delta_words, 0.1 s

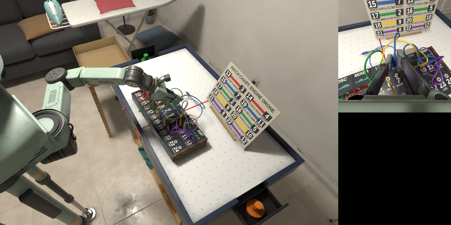R 43 742 680, 74 66 12, 16 0 -99, 11. Base. Camera 1660, 0 78 63, 100 0 0

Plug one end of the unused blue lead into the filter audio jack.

R right 2 down 38 near 8 tipaway 1 tipright 4 close 3 B500500500
